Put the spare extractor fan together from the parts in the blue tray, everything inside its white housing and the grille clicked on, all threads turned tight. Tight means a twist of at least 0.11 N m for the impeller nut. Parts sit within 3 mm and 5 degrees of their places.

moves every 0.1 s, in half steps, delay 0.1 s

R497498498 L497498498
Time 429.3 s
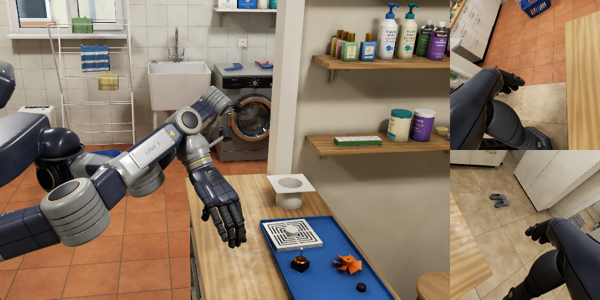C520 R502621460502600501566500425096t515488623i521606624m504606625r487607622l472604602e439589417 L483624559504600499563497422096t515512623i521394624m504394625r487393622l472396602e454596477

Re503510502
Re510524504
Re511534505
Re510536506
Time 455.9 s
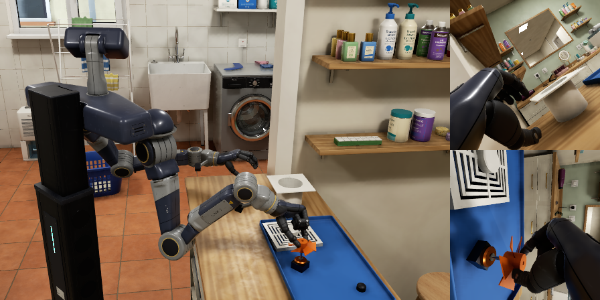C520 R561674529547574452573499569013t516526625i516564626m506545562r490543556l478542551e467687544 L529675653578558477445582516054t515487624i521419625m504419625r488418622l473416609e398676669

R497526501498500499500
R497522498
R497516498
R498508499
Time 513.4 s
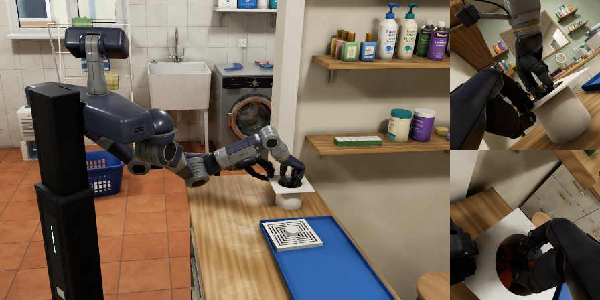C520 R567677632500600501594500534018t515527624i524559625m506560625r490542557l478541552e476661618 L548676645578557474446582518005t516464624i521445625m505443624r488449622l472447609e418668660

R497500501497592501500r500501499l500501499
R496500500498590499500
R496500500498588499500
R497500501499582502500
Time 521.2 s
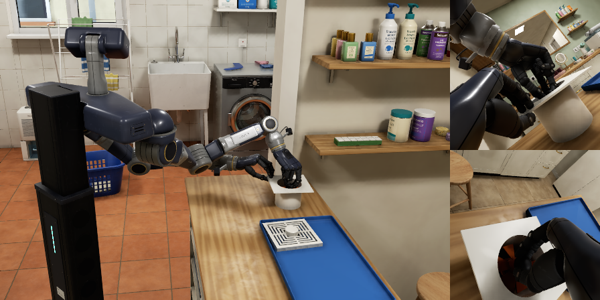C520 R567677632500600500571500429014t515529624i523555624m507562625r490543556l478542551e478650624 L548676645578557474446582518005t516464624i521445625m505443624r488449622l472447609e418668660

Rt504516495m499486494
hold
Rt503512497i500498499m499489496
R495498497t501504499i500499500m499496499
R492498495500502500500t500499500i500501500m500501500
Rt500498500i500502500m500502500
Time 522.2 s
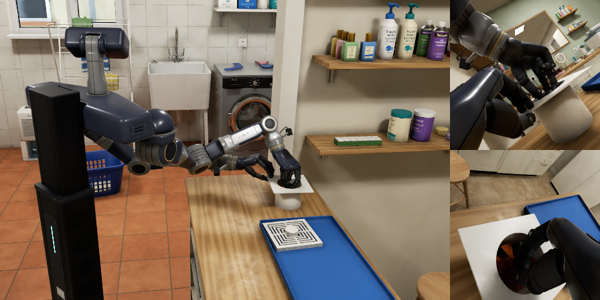C520 R566677631500600500569500427021t514526624i524559625m507565626r490543556l478542551e477651624 L548676645578557474446582518005t516464624i521445625m505443624r488449622l472447609e418668660

R497498501500462500500t501498500i500513500r500498507l501498506
R498498499501474498500t501501500i500504500m500501500r500499504l500500503
Ri500499500r499501504l500500503
Rr500500502l500500502
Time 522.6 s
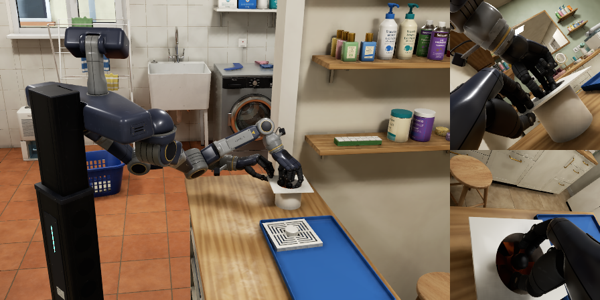C520 R566677631500600500584500446036t514522624i524574625m507571625r490541562l479540556e474655623 L548676645578557474446582518005t516464624i521445625m505443624r488449622l472447609e418668660

R498498499i500498500r500500502
R498498499500498500500t500503500i500498500m499496500r500498502l501499502
R498498499500488500500t500504500i500497500r500499502e496500502
R498498499500478500500m500495500
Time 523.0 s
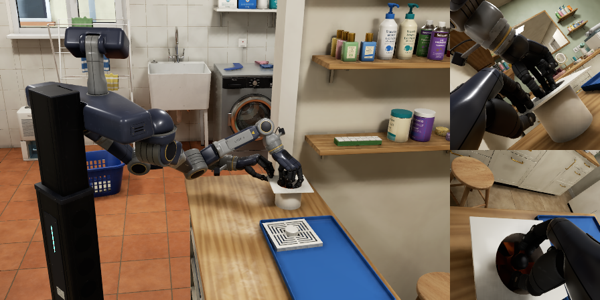C520 R566677631500600500585500447033t515523624i524571625m507571625r490541565l478540558e474655623 L548676645578557474446582518005t516464624i521445625m505443624r488449622l472447609e418668660

R498498499500476500500t500503500i500497500m500496500
R498498499500478500500t500503500m500496500
R498498499500482500500t500503500i500497500m500496500
R498498499501486498500t500501500m500496500
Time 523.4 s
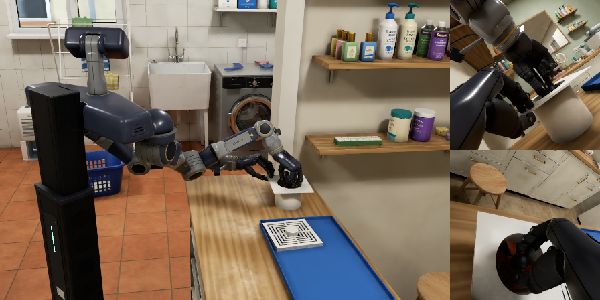C520 R566677631499600500592500462024t515527624i524568625m506565625r490540566l479539559e472657623 L548676645578557474446582518005t516464624i521445625m505443624r488449622l472447609e418668660

R498500499501492498500t500498500i500497501m500495500 Lt504484494
R498500499500496500500i500497501m500501500
Ri500497501
Ri500494500
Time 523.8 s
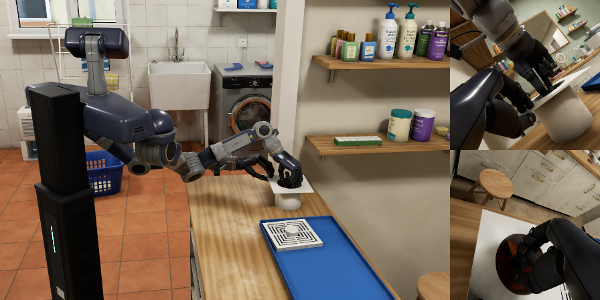C520 R566677631500600500595500469022t515526624i524565626m506562626r490540566l479539559e472658622 L548676645578557474446582518005t516464624i521445625m505443624r488449622l472447609e418668660

Ri500494500
R497498501500502500500t500501500i500498499m500499500
R497498501500508500500t501508499i499496498m500496499r500500499l500500499
R498500499500514500500t501512498i499495498m500494498r500500497l500500497
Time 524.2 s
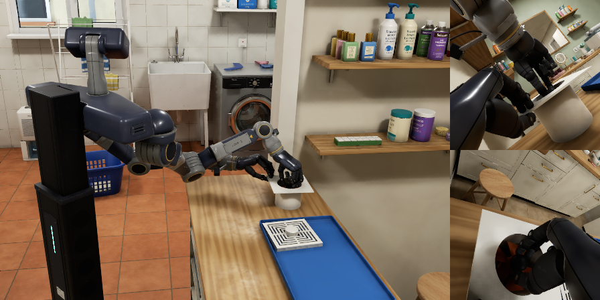C520 R566677631500600500595500468022t515525624i524561626m506564625r490540566l479539559e472657622 L548676645578557474446582518005t516464624i521445625m505443624r488449622l472447609e418668660

R498500499500524500500t501512497i499494498l501500497
R497498498500536500500t501509498i499493498r500500497
R497498498500540500500t502511497i498492498m499495498r500500497l501501498
R498498499500540500500t503512497i498491498m499494498l500500498
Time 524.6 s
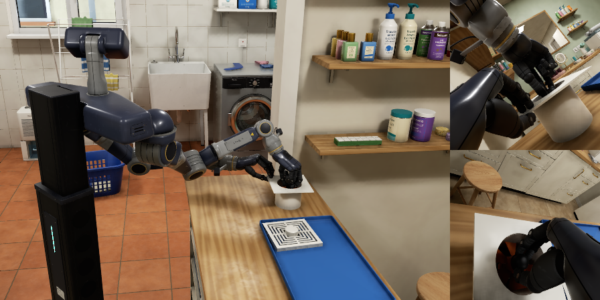C520 R566677631500600500587500451018t514528624i524561625m507562625r490540563l479539557e473656623 L548676645578557474446582518005t516464624i521445625m505443624r488449622l472447609e418668660

R498498499500542500500t505513497r500500497l500500498 Lm499508497
R497498498498540499500t506515496i498491497m500493497r500500497l500500498
R497498498500530500500t507517495i498491496m500491496l500501498e517474506
R497498498500522500500t508519494i498490496r500501497l500501498
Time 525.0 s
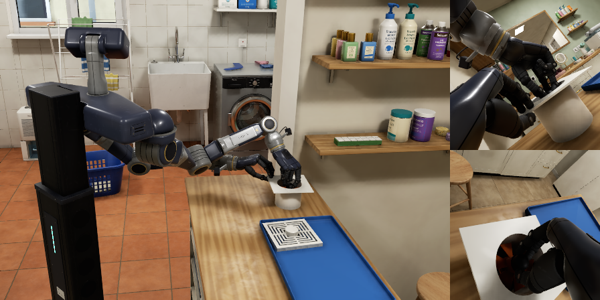C520 R566677631500600500568500427018t512528624i524560626m506562625r490540560l479539554e477651624 L548676645578557474446582518005t516464624i521445625m503443625r488449622l472447609e418668660

R497498498500512500500l500501498
hold
Rm499490496r499501499l500501499
hold
hold
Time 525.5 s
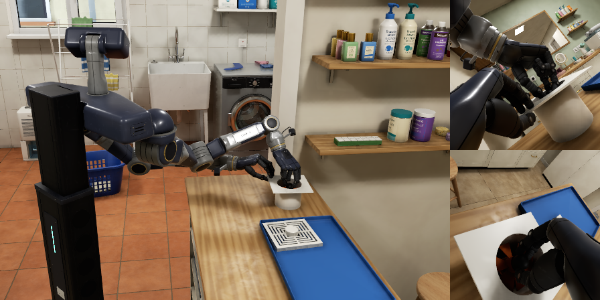C520 R566677631500600500561500421017t512529624i524560625m506562625r490541557l478541551e479648625 L548676645578557474446582518005t516464624i521445625m503443625r488449622l472447609e418668660

Rt510519495r500502499
R497498501500504500500
R496498500500508500500
R497498498500514500500
R498498499500524500500
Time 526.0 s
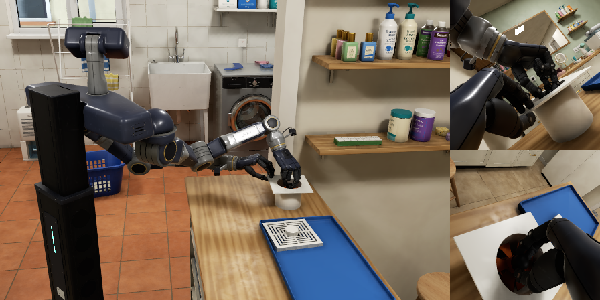C520 R566677631500600500559500419017t514529624i524560625m506562625r490543556l478541551e479648625 L548676645578557474446582518005t516464624i521445625m503443625r488449622l472447609e418668660

R498498499500526500500
R497498498500518500500t504518494
R496498500500510500500
hold
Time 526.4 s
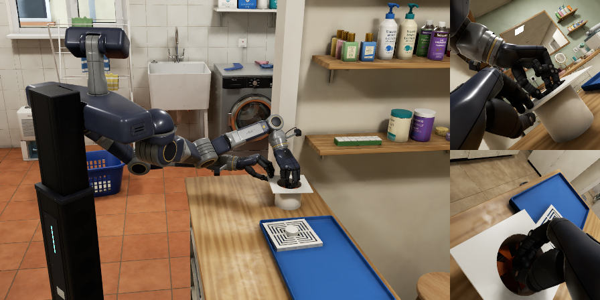C520 R566677631500600500546500411016t517529624i524558625m505562625r490543556l478541551e483644625 L548676645578557474446582518005t516464624i521445625m503443625r488449622l472447609e418668660

hold
Rt502514496i499495498m500492497 Lt502488496i500504499m501506497
R496496500t501505499i500498499m500497499 Lt501496499i500501500m500502499
R496494500t500499500i500501500m500501500 Lt500501500i500499500m500499500r500499500l500499500
R497494498t500498500i500502500m500502500 Lt500502500i500498500m500498500r500497500l500497500
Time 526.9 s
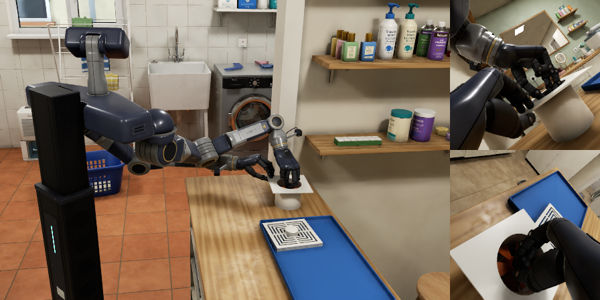C520 R566677631500600499544500410016t516529624i524558625m506563625r490543556l478541551e483644625 L548676645578557474446582518006t515464624i521444625m503443625r488449622l472447609e418668660

R497488498t501497500i500503500m500503500 L493500500t500503500i500497500m500496500r500496500l500496500
R498482499t500496500i500504500m500504500 L486498503t500504500i500496500m500495500r500495500l500495500
R498474499t500491500i500513500m500508500r500498504l500500503 L473498509t500512500i500486499m500488500r500486500l500485500
R497466498t499494500r500499503l500499503 L457496515t500510500i500486499
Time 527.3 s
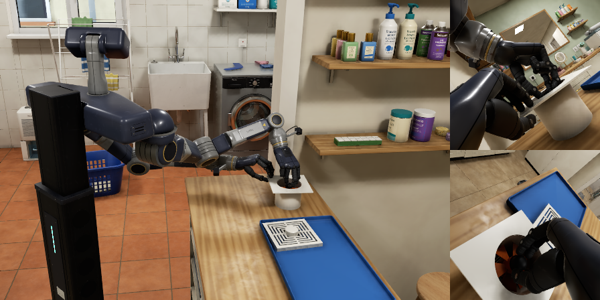C520 R566675631500600500544500410023t516526624i524562625m506566625r490543556l478541551e484643625 L547676645578558474445582518012t515467624i521441625m503439625r488445622l472443609e417669661

R496456500r500498507l501498506 L439494518i500490500m501492500l500490500
R496450500t499500500m501502500r500500504 L427490522i500497501r500492500l500493500
R498448499r500500504l500500503 L417478525m501499501
R498452499r500500502l500500502 L414470526
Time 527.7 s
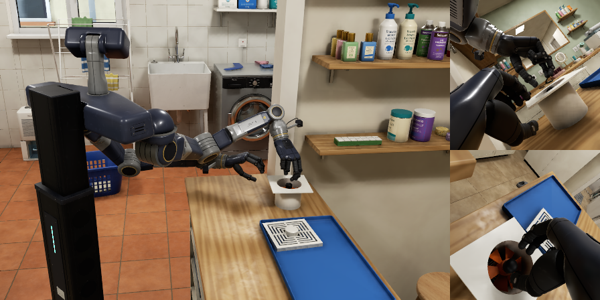C520 R566666631500600500544500410039t515520624i524574625m506573625r490541562l479540557e485639626 L535675649578558475445582518034t515477624i521428625m504429625r488432622l472430609e404674667

R497470498r500500502l500500502 L424470523
L439472518
Rr500499501 L465482511
Rr500499501 L489494502
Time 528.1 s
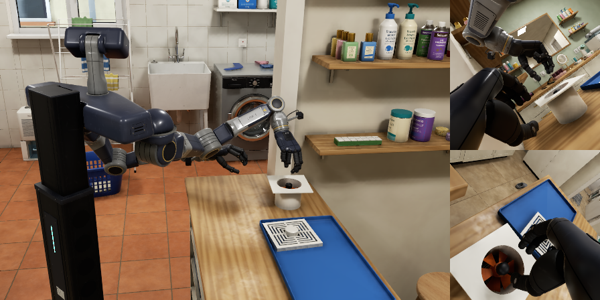C520 R566659631500600500544500410038t515520624i524574625m507573625r490541565l478540559e486636626 L518669654578557475445582518034t515477624i521428626m504428626r488428622l472427609e389675674

hold
hold
Rr500500501
hold
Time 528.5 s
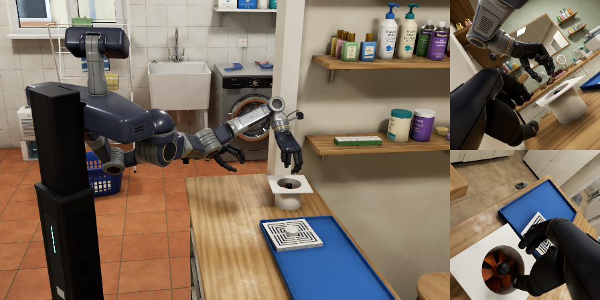C520 R566659631500600500544500410038t515520624i524574625m507573625r490540566l478540559e486636626 L517668655578558475445582518034t515477624i521428626m504428626r488428622l472427609e388675675

Rt500499500i499501501m500499500
R498498499t500492501i498509502m499490495
Rt500481502i496521502m498478479
Rt500473499i494526499m499472459
Rt500476497i494522496m501481460
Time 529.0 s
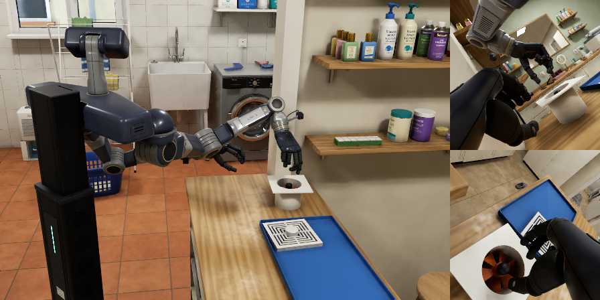C520 R566659631500600500544500410050t515507627i521589628m505556612r490540566l478540559e486636626 L517668655578558475445582518034t515477624i521428626m504428626r488428622l472427609e388675675

Ri495512497
Rm501498490
Rt500497499m500500494
hold
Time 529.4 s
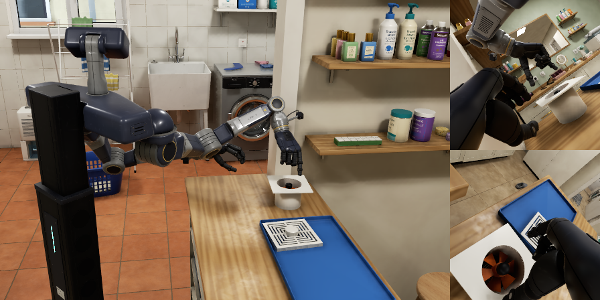C520 R566659631500600500544500410070t515489623i516606624m506543578r490540566l478540559e486636626 L517668655578558475445582518034t515477624i521428626m504428626r488428622l472427609e388675675

hold
hold
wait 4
R514482483499494502500t500504501i499496501e510484499
R528466463498484503500t500516502i499484502
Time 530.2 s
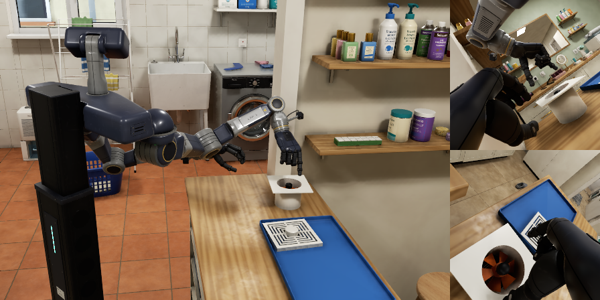C520 R567659631500600499545500410072t515488623i515605624m506544575r490540566l478540559e486636626 L517668655578558475445582518034t515477624i521428626m504428626r488428622l472427609e388675675

R533464452495460508500t500517502i500483502
R529470447491436513500t500508502i500494502m500500499r500500499
R519478452487422513500t500501500i500500499r500499500
R511486457484418511500t500500499i500501500r500499500
